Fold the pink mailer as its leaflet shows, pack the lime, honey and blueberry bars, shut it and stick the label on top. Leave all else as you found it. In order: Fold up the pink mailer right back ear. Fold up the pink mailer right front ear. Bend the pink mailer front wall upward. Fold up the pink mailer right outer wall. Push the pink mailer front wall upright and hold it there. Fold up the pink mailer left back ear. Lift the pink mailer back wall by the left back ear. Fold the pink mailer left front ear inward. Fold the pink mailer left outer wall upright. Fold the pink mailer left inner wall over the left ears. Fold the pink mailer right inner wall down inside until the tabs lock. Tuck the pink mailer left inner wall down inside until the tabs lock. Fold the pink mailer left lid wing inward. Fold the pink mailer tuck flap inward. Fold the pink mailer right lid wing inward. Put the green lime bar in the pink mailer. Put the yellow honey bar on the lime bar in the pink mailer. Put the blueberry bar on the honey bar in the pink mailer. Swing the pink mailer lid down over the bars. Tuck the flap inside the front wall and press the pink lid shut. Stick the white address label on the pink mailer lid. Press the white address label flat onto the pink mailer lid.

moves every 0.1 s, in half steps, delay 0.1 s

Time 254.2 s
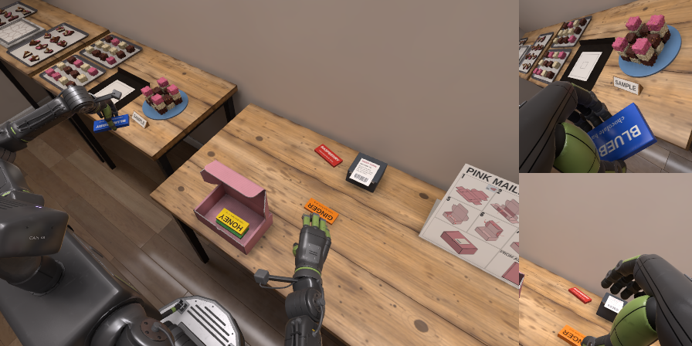C553 R514685338494577563538443573064t516507625i521586625m504586625r487586622l473589609e494647217 L352682452499600503524503403047t514488624i521426626m504425625r487425622l472429609e291650391

L583498425498518499500
L582496426500516500500
L582498426500516500500
L582498426498518499500
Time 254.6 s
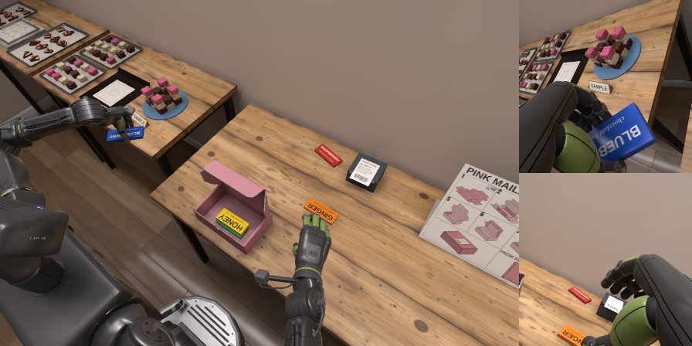C553 R514685338494577563538443573064t516507625i521586625m504586625r487586622l473589609e494647217 L370682437499600503511503401047t514488624i521426626m504425625r487425622l472429609e297645395

L580498425498518499500
L580498425500518500500e561464530
L579498427500518500500e571460528
L581496428498518499500e581462526
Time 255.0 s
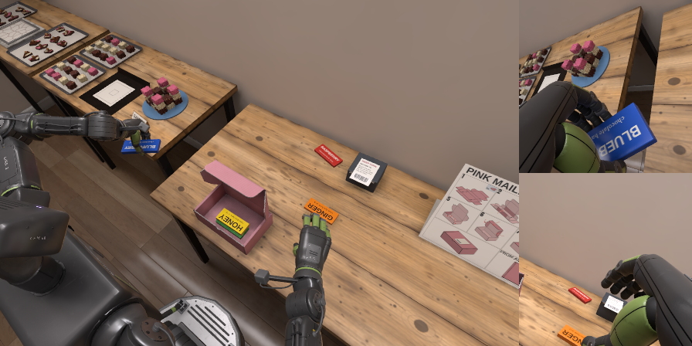C553 R514685338494577563538443573064t516507625i521586625m504586625r487586622l473589609e494647217 L388682421499600503498503400047t514488624i521426626m504425625r487425622l472429609e309639402

L580498425498518499500e584466523
L579498427500518500500e591468517
L579498427500518500500e597468511
L580496425498518499500e599470506
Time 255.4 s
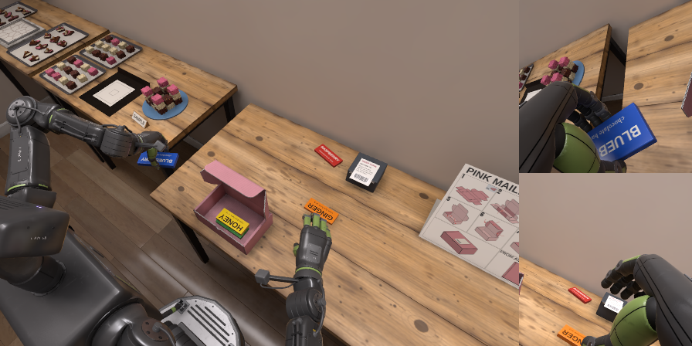C553 R514685338494577563538443573064t516507625i521586625m504586625r487586622l473589609e494647217 L406682405499600503484503401047t514488624i521426626m504425625r487425622l472429609e328631407

L579496427499516497500e600476499
L577498428499516497500e602480491
L579500427500518500500e602484487
L579504429500518500500e601490480
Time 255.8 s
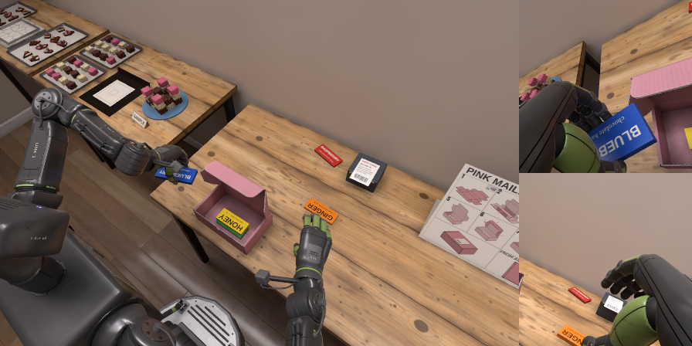C553 R514685338494577563538443573064t516507625i521586625m504586625r487586622l473589609e494647217 L424682389500600502472502404047t514488624i521426626m504425625r487425622l472429609e350625406

L573522435498518499500e595504479
L568544446498518499500e584520483
L554572466501518498500e566538492
L536594484501518498500e547552500
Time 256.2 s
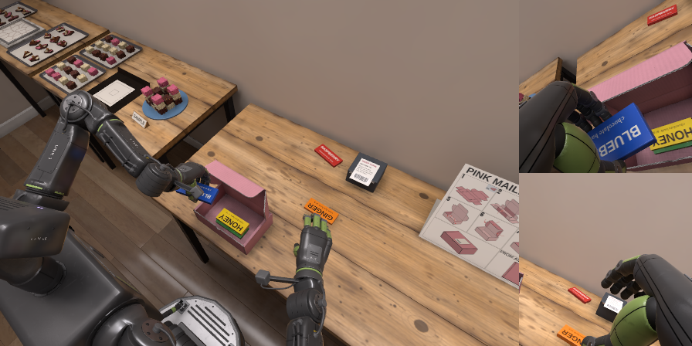C553 R514685338494577563538443573064t516507625i521586625m504586625r487586622l473589609e494647217 L441690376500600502459502409047t514488624i521426626m504425625r487425622l472429609e371625402

L523602498499518497500e530560506
L518604504498518499500e523564507
L517604506500518500500e519566507
L518602504501518498500e519564502
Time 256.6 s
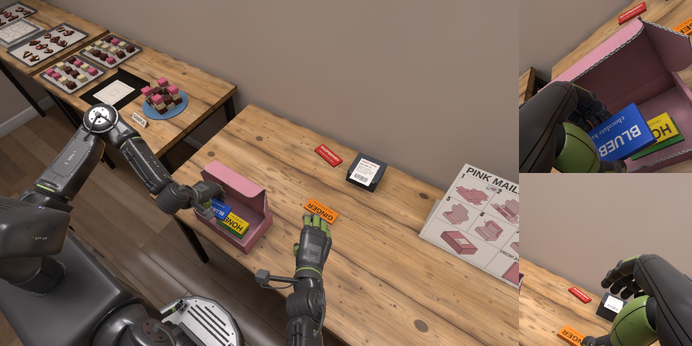C553 R514685338494577563538443573064t516507625i521586625m504586625r487586622l473589609e494647217 L446712375500600501447501415047t514488624i521426626m504425625r487425622l472429609e379638403

L516588503501516498500e516554499
L510564503500512500500
L501534503
hold
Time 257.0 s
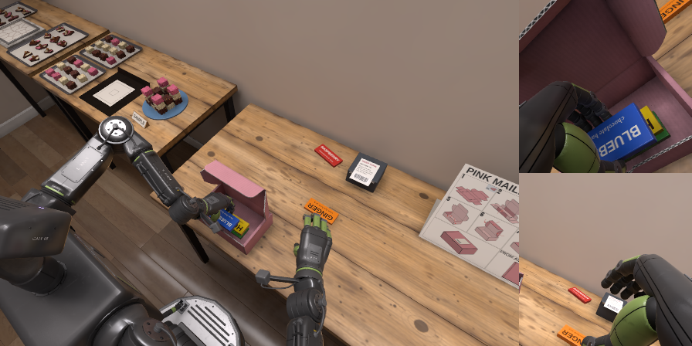C553 R514685338494577563538443573064t516507625i521586625m504586625r487586622l473589609e494647217 L450730376500600501439501421047t514488624i521426626m504425625r487425622l472429609e383649403

L497498501501500498500
hold
hold
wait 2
L495498502
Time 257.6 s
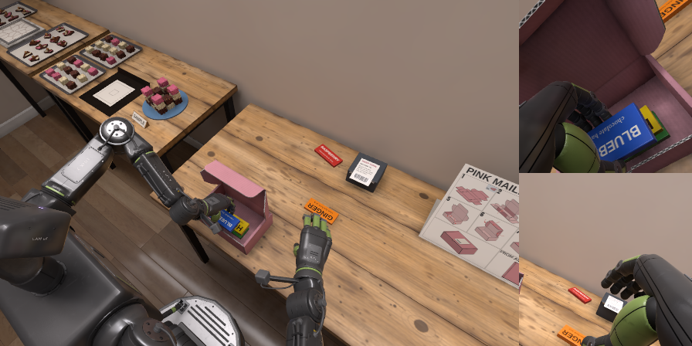C553 R514685338494577563538443573064t516507625i521586625m504586625r487586622l473589609e494647217 L450730376501600502439502421047t514488624i521426626m504425625r487425622l472429609e383651403

hold
hold
L497496501
hold
hold
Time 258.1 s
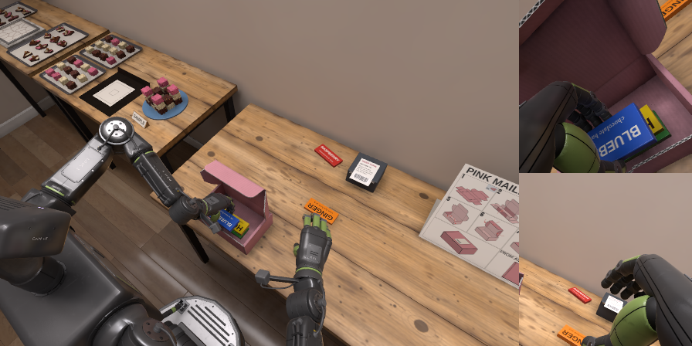C553 R514685338494577563538443573064t516507625i521586625m504586625r487586622l473589609e494647217 L450730376501600502439502421047t514488624i521426626m504425625r487425622l472429609e382651403

L513520519
L526546537
L522568533
L510574516e505568494
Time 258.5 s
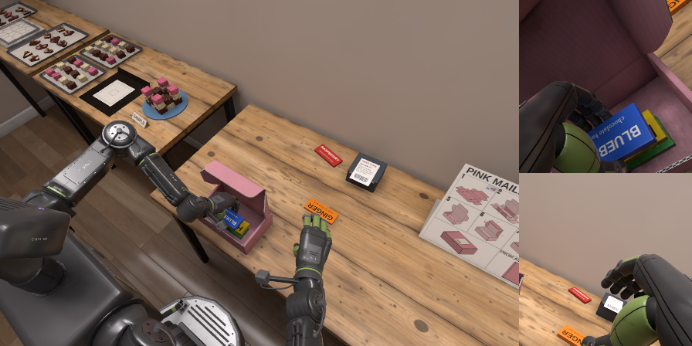C553 R514685338494577563538443573064t516507625i521586625m504586625r487586622l473589609e494647217 L453735380501600502439502421047t514488624i521426626m504425625r487425622l472429609e383654403

L500558504e503560493
L498534499t500490499i500506499m500504499r500501500
L496514498t500497500i500502500m500501500
Lt500501500i500499500m500499500r500499500l500499500
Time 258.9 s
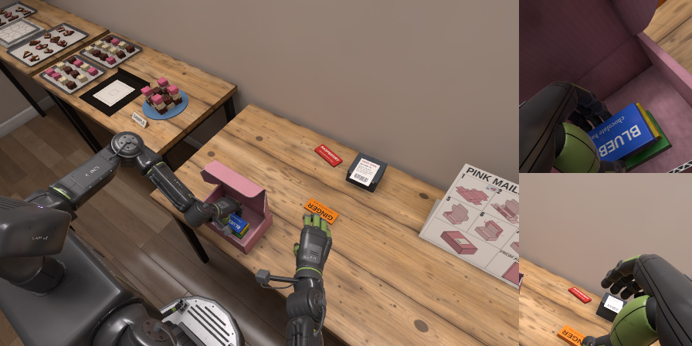C553 R514685338494577563538443573064t516507625i521586625m504586625r487586622l473589609e494647217 L455748382501600502438502421048t514488624i521425626m504425625r487425622l472429609e383665402

Lt500503500i500497500m500497500r500497500l500496500
Lt500505500i500495500m500495500r500494500l500494500
Lt501508500i500487500m500488500r500489500l500483500
Lt501503500i500490500m500491500
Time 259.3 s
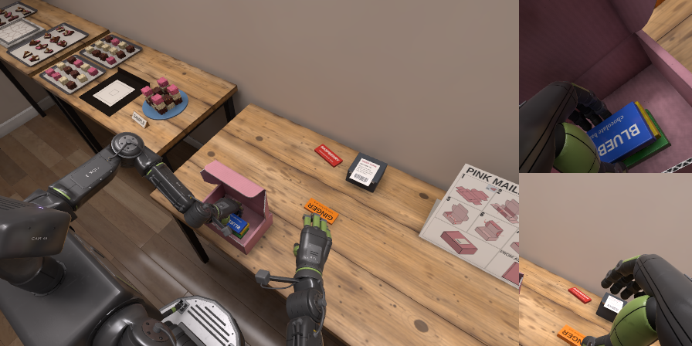C553 R514685338494577563538443573064t516507625i521586625m504586625r487586622l473589609e494647217 L454749382501600502438502421056t514492624i521421626m504421625r487420622l472424610e383665402

Lt501500500i500494499
Li500500499m500499500
hold
Lt500499500
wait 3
L498470499
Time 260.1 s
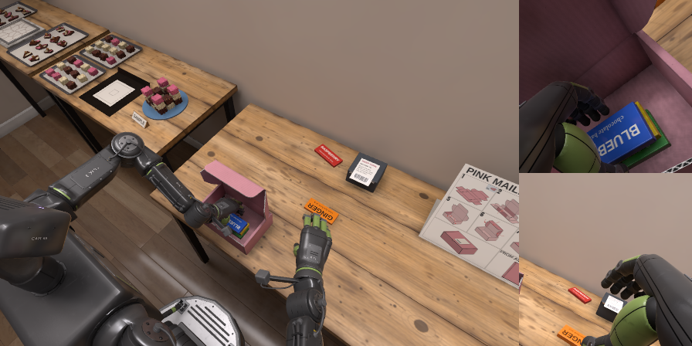C553 R514685338494577563538443573064t516507625i521586625m504586625r487586622l473589609e494647217 L454749382501600502439502421064t515493624i521414625m504413625r487413622l472411609e383665402

L495442497
L481424484499502493500
L460422476499504488500e464456520
L435438497498506486500e430460531
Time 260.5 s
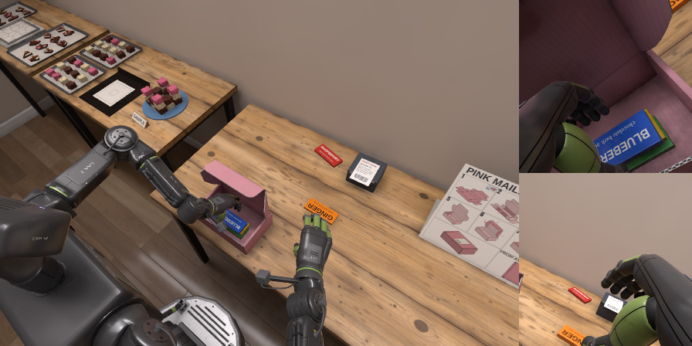C553 R514685338494577563538443573064t516507625i521586625m504586625r487586622l473589609e494647217 L452736380505600501438504422064t515493624i521414625m504413625r487413622l472411609e380660404

L416460531498508486500e394474536
L409476551498508486500e368486534
L411486559498508486500e362494520
L411490561498508486500e352494507
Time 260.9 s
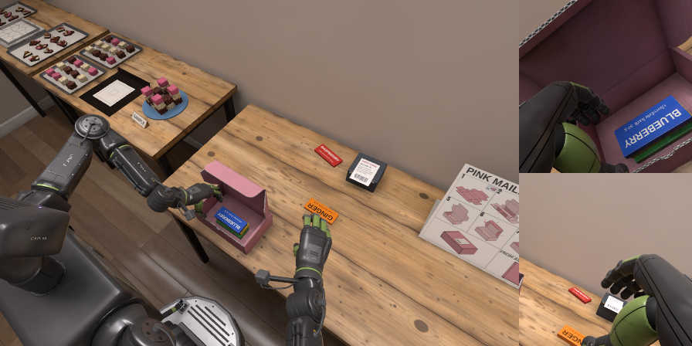C553 R514685338494577563538443573064t516507625i521586625m504586625r487586622l473589609e494647217 L435728387516599500434510425064t515493624i521414625m504413625r487413622l472411609e359654411

L413486560498506486500e349494491
L415480561498506486500e346498474
L418474560500506487500e346502459
L429456555500508487500e363500447
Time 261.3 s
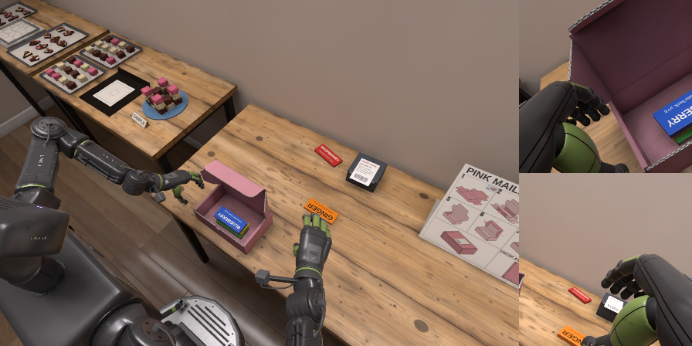C553 R514685338494577563538443573064t516507625i521586625m504586625r487586622l473589609e494647217 L418725400526596497432517429064t515493624i521414625m504413625r487413622l472411609e326653410

L444434551498508486500
L467414542499506484500
L483404530499506484500
L494402526498508486500
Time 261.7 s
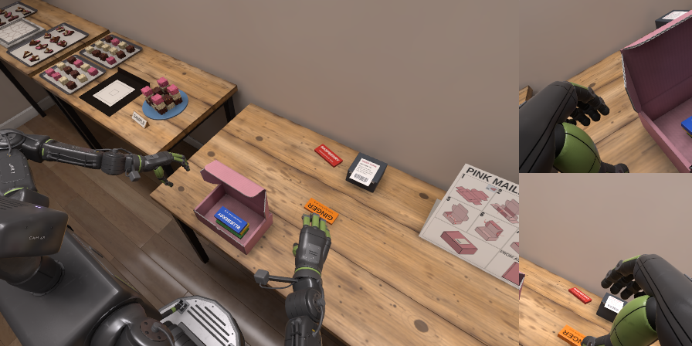C553 R514685338494577563538443573064t516507625i521586625m504586625r487586622l473589609e494647217 L408709410537593495431524432064t515493624i521414625m504413625r487413622l472411609e301651398

L496406531498508486500
L496422549498508486500
L496440567497506488500
L499464571499506488500
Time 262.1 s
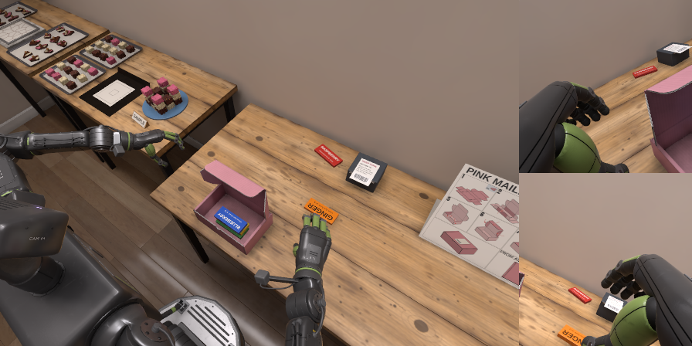C553 R514685338494577563538443573064t516507625i521586625m504586625r487586622l473589609e494647217 L408691419547588492430531436064t515493624i521414625m504413625r487413622l472411609e294650393

L499482562500506491500
L499496535500502496500
hold
L497498496
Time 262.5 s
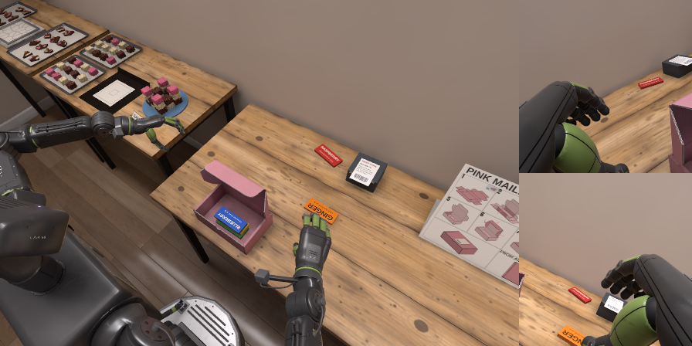C553 R514685338494577563538443573064t516507625i521586625m504586625r487586622l473589609e494647217 L408687430552585490430535437064t515493624i521414625m504413625r487413622l472411609e295649394

L497498496500500500500
hold
hold
hold
hold
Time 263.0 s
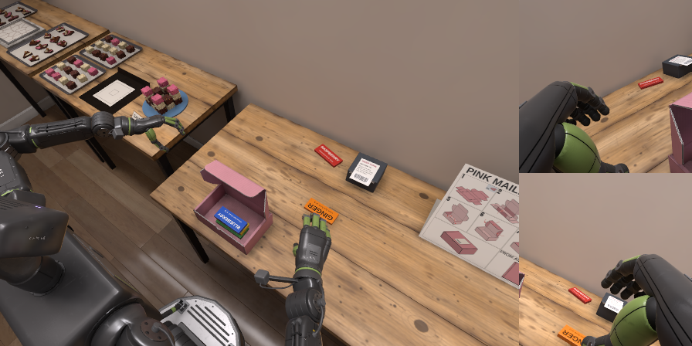C553 R514685338494577563538443573064t516507625i521586625m504586625r487586622l473589609e494647217 L408687430552585490430535437064t515493624i521414625m504413625r487413622l472411609e295649394

L500498496
hold
L498500495
hold
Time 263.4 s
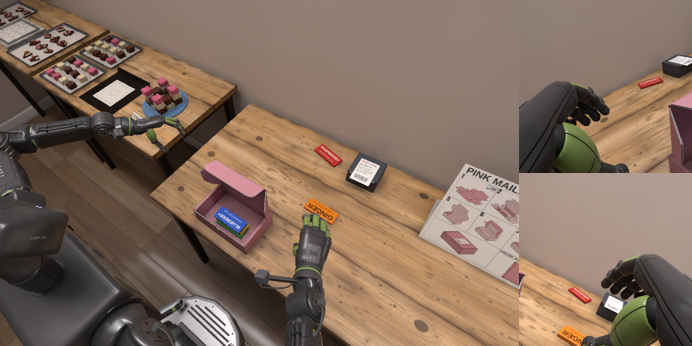C553 R514685338494577563538443573064t516507625i521586625m504586625r487586622l473589609e494647217 L409687430551585490430535437064t515493624i521414625m504413625r487413622l472411609e295649394

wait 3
L500498500
L502498501501502503500
L504500502500502504500
L508500502499504506500e514502511
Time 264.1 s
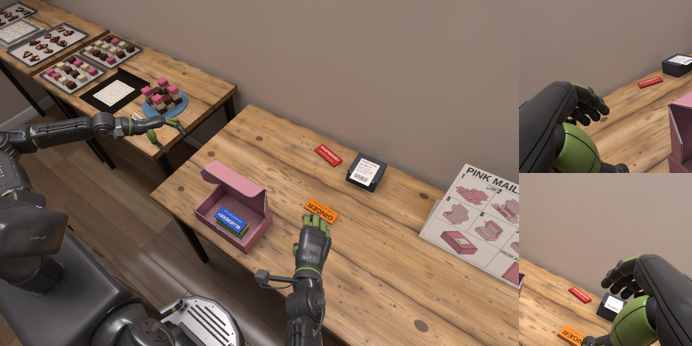C553 R514685338494577563538443573064t516507625i521586625m504586625r487586622l473589609e494647217 L409688430551586490430534438064t515493624i521414625m504413625r487413622l472411609e296648395

L510500503501504507500e516506512
L510504503500504509500e517512515
L515502501500506509500e521510517
L518504500498508508500e524512518
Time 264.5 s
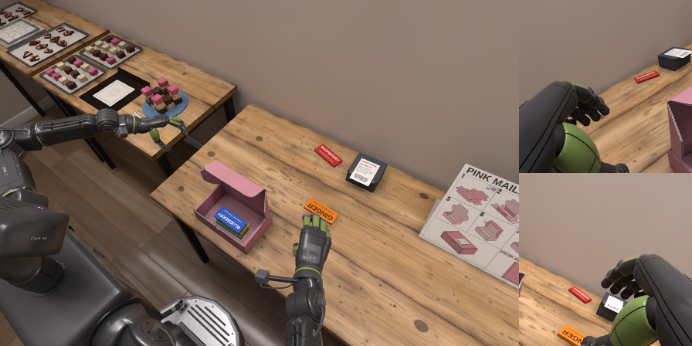C553 R514685338494577563538443573064t516507625i521586625m504586625r487586622l473589609e494647217 L411688431545588488426530440064t515493624i521414625m504413625r487413622l472411609e299650397

L519506498498510508500e524518518
L518508495497510507500e526524519
L520508492493512505500e528524520
Re500498500 L520510490491512505500e530532517
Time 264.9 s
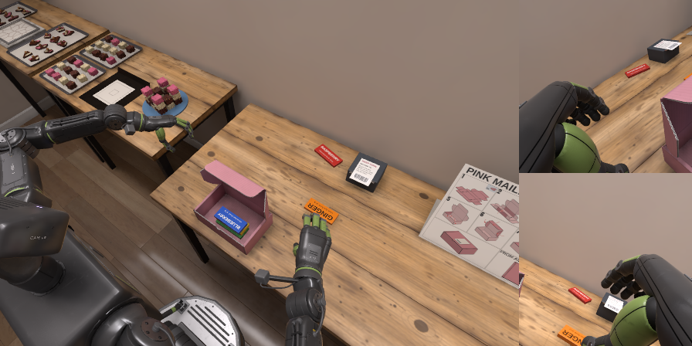C553 R514685338494577563538443573064t516507625i521586625m504586625r487586622l473589609e494647217 L415690430539591484420524444064t515493624i521414625m504413625r487413622l472411609e305653401

L519510487489512504500e529540514
L515512487488512503500e528546511
L511512487487512500500e525546508
L506514487483512498500e519550502
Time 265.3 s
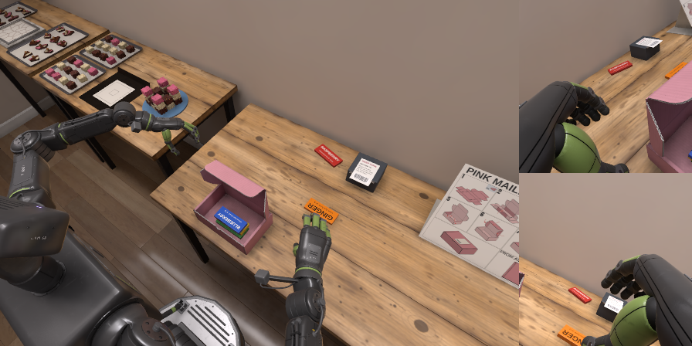C553 R514685338494577563538443573064t516507625i521586625m504586625r487586622l473589609e494646217 L419693428534590473415517451064t515493624i521414625m504413625r487413622l472411609e311661404

L502514487484512497500e519556498
L496516489482510496500e516556494
L490516493483508494500e511550492
L486516493484508492500e508552488
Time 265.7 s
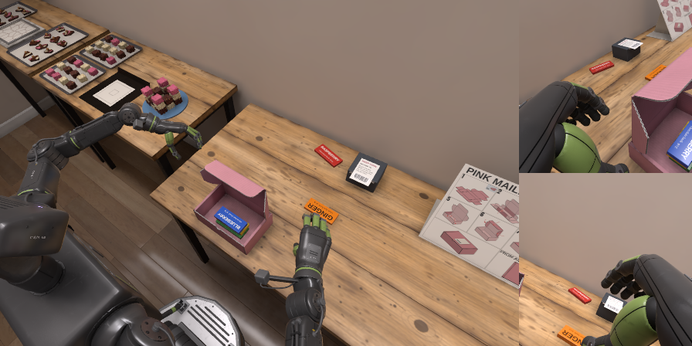C553 R514685338494577563538443573064t516507625i521586625m504586625r487586622l473589609e494646217 L420696425533585459411513456064t515493624i521414625m504413625r487413622l472411609e315673404

L483514494484506492500e506546487
L481514498486504493500e504542487
L481514498487504494500e502538486
L481514498487504494500e502534486
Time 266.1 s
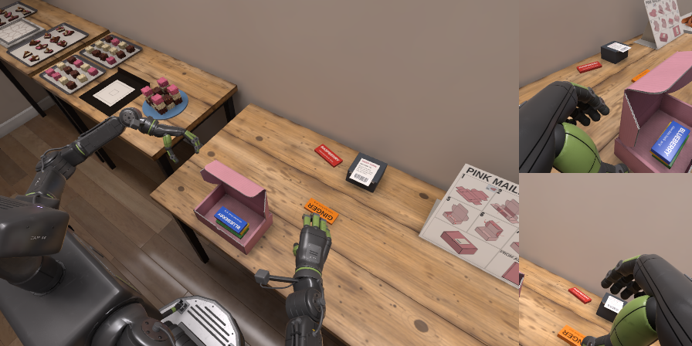C553 R514685338494577563538443573064t516507625i521586625m504586625r487586622l473589609e494646217 L417700424535578448410513459064t515493624i521414625m504413625r487413622l472411609e315683401

L483510498491502496500e502526487
L485508499493500497500e500518491
L490504497e501512494
L495500497498502499500e501504498
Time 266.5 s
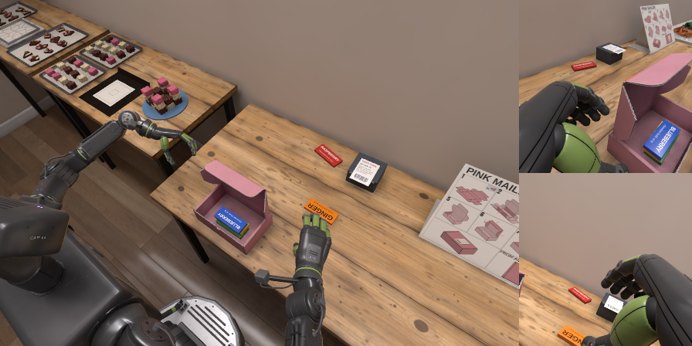C553 R514685338494577563538443573064t516507625i521586625m504586625r487586622l473589609e494646217 L413702423537572442410513459064t515493624i521414625m504413625r487413622l472411609e315689398

Le502500501
hold
hold
hold
hold
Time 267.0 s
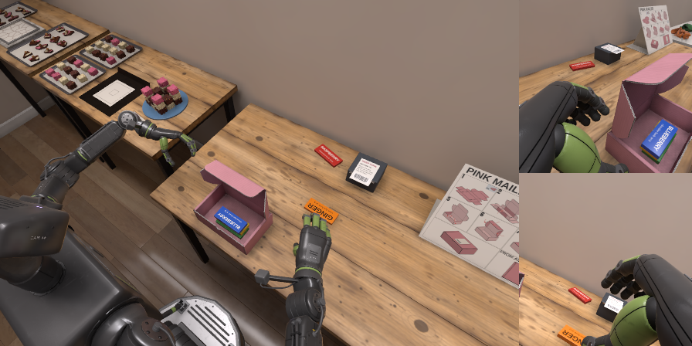C553 R514685338494577563538443573064t516507625i521586625m504586625r487586622l473589609e494646217 L413703423537572441409513460064t515493624i521414625m504413625r487413622l472411609e316689398

hold
L497496501
hold
L498498499
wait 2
R504500500500502500500
R520504505497508501500
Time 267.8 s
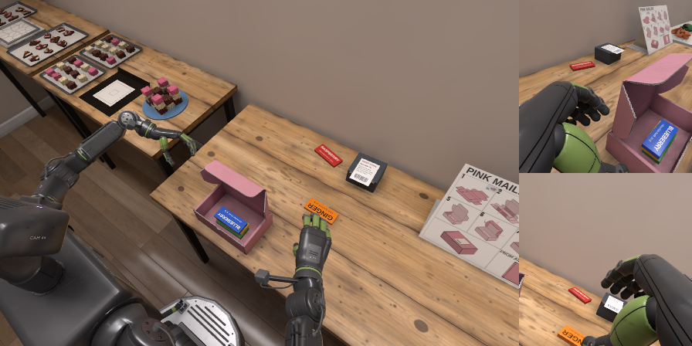C553 R514685338494577563538443573064t516507625i521586625m504586625r487586622l473589609e494646217 L413703423537572441409513460064t515493624i521414625m504413625r487413622l472411609e316689398

R538510509495514502500
R551518514493518505500
R558530517488518512500
R552542521481516517500e525578541
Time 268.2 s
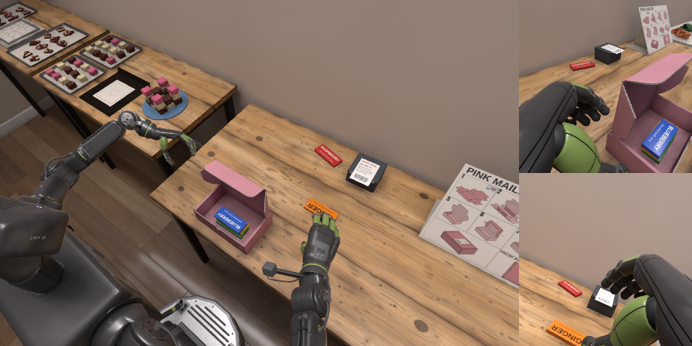C553 R522688340498579561546447571064t516507625i521586625m504586625r487586622l473589609e497652220 L413703423537572441409513460064t515493624i521414625m504413625r487413622l472411609e316689398

R534552525478508523500e523574549
R509552531477496529500e521580561
R477554533476480535500e515582565 L498498499
R450540536482468538500e512574572
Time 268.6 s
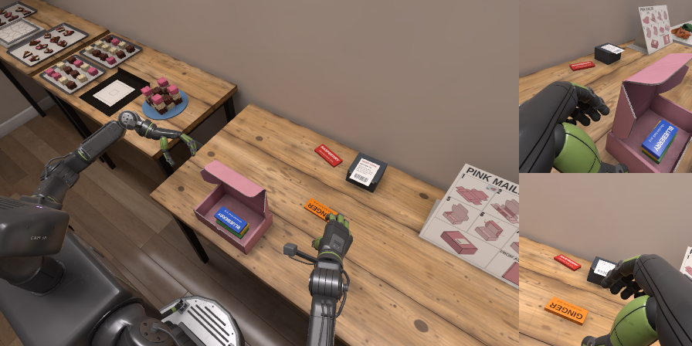C553 R529700345486587548558468575064t516507625i521586625m504586625r487586622l473589609e502669230 L413703423537572441409513460064t515493624i521414625m504413625r487413622l472411609e316689398

R430524535489458537500e505568571
R422508529498452532500e500560569
R425492522507452528500e497548561
R437484516509458522500e497536552
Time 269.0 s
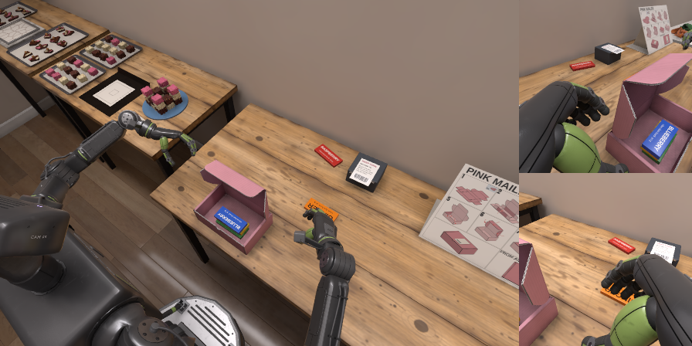C553 R514706352450581530538489592064t516507625i521586625m504586625r487586622l473589609e503684245 L413703423537572441409513460064t515493624i521414625m504413625r487413622l472411609e316689398

R451484510509468518500e498526541
R471486504506482510500e497516525
R489492499503492504500
hold
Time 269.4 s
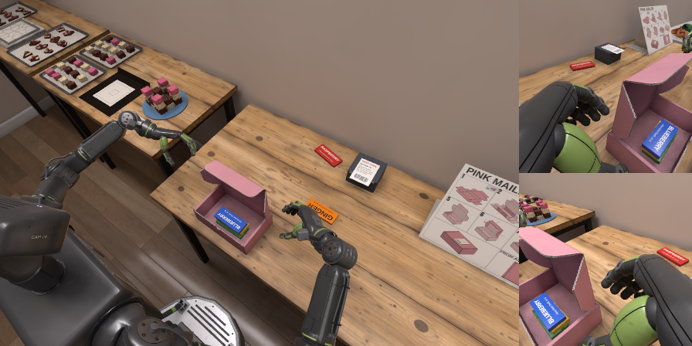C553 R503703355434572521517487598064t516507625i521586625m504586625r487586622l473589609e502690254 L413703423537571441409513460064t515493624i521414625m504413625r487413622l472411609e316689398

hold
hold
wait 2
R501498498
hold
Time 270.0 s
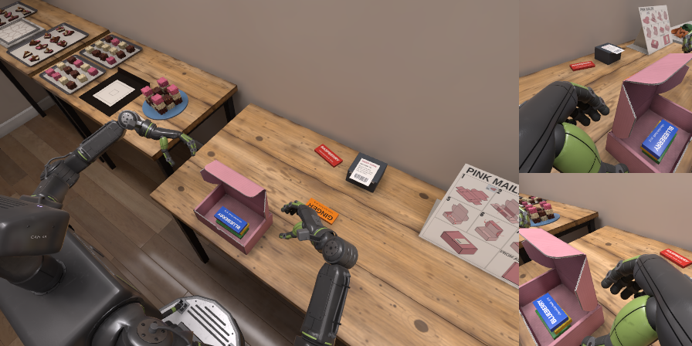C553 R503703354433572520515487598064t516507625i521586625m504586625r487586622l473589609e502690254 L413703423537572441409513460064t515493624i521414625m504413625r487413622l472411609e316689398

hold
hold
R499522530i500499500r500496500l500496500 L528522507t500497500i500503500m500501500r500505500l501504500
R497542561502502501500t500511500i500494500m500497500 L560542513501498498500t501483499i500509500m500505499
R490538580t499504500i500496500m500496500 L582536510t500494500i500504500m500502500
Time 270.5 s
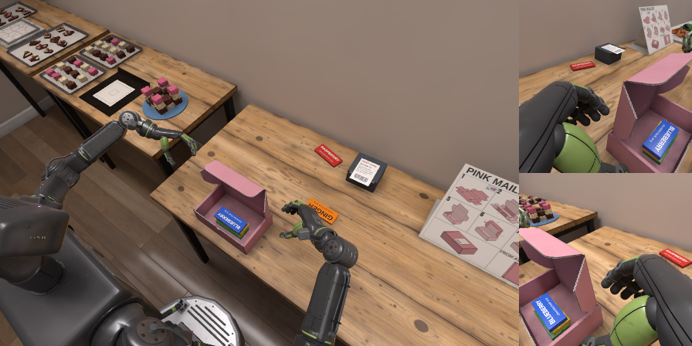C553 R503704357433572520516487598064t516507625i521586625m504586625r487586622l473588609e502691257 L415704424537572441410513460064t515493624i521414625m504413625r487413622l472412610e318690398

R484518579t500511499i500494500m500496500 L580518505t501480497i500512499m500507499
R484504548t501524495i499486498m500491499 L549504499t500506500i500498500m500501500
R492498512t500497500i500501500m500499500 L515498496
hold
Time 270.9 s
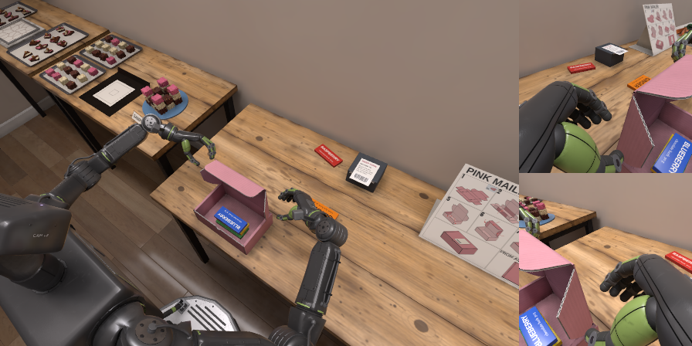C553 R501710372433571521516487598044t515521624i521578625m504581625r487583622l473585609e501695270 L431710426537571441410514459040t516477623i521424625m504419625r487417622l473415609e331694401

Rt499484502
hold
hold
hold
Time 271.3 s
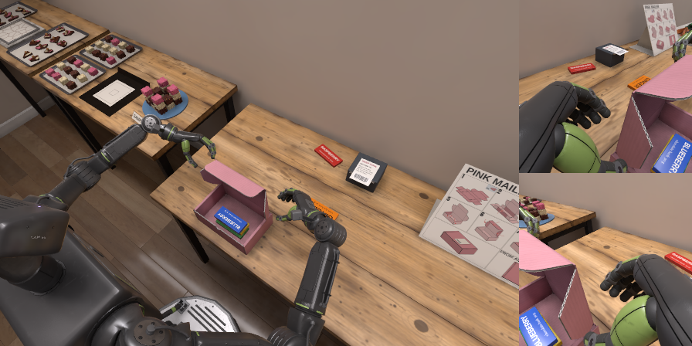C553 R500710372433571521516486598055t515512625i521582625m504582625r487583622l473585609e501695270 L430710426538571441410514459055t515488624i521418625m504418625r487417622l473415609e331694400

R498498499 L500498500
R499498497
hold
hold
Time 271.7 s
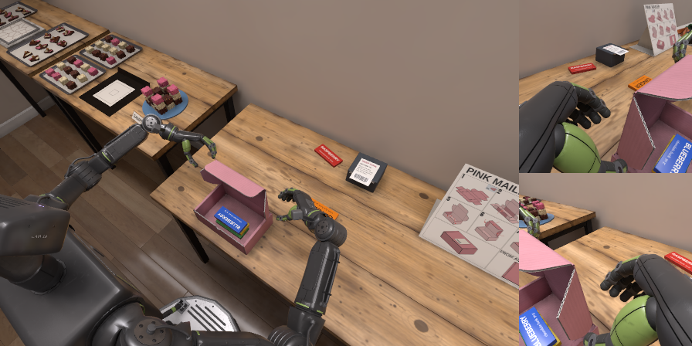C553 R501710372433571521516486598055t515511625i521582625m504582625r487583622l473585609e501695270 L431710426538571441410514459055t515488624i521418625m504418625r487417622l473415609e332694401

hold
R472498517497500501500t500501500i500499500 L520498481497500501500l500501500
R446496534496500503500t500502500r500497500l500497500 L542498463496500503500t500499500r500503500l500503500
R438496537499500502500t501508499i500497500m500499500 L547498454499500502500t500492500i500504500m500502500
R445498527504500497500t500503500i500497500m500497500r500497500l500497500 L540498455504500497500t500496500m500504500r500503500l500503500
